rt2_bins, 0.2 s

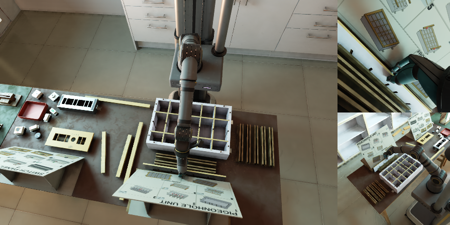R 652 47 75, 0 0 -100, 100 -1 0, 1, tips 13 33 105, 18 46 106, 3 47 105. Base. Camera 877 96 1079, -45 -15 -88, -17 98 -8

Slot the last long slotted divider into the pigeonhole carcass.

0 128 128 130 128 128 128 255 130 140 118 127 119 122 128 123 125 128 128 128
